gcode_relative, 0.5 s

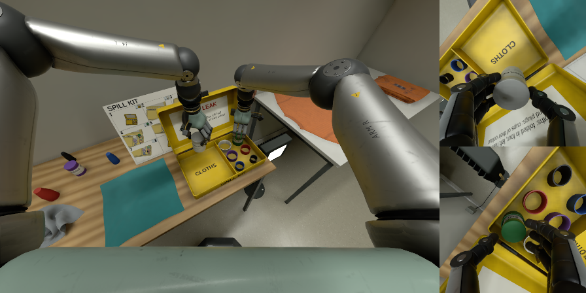R 668 -105 93, 1 0 -100, -97 25 -1, 53, tips 0 -34 145, 23 29 146, 0 37 147, -23 30 146. L 545 96 180, -1 0 -100, 26 97 0, 53, tips 0 34 145, 23 -28 146, 0 -37 147, -23 -30 146. Base. Head 0 52. Camera 133 1 651, 61 0 -79, 0 -100 0

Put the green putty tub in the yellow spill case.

T1 G91 G1 X-37.4 Y-67.3 Z34.9 A0.1 B0.3 C20.7 S60.0
T1 M100 (thumb) 0.0 -0.3 0.0
T1 M100 (index) 0.0 2.8 0.2
T1 M100 (middle) 0.0 -0.3 0.0
T1 M100 (ring) 0.0 1.5 0.0
T2 G91 G1 X59.5 Y-87.4 Z-21.5 A0.1 B-0.1 C0.0 S37.7
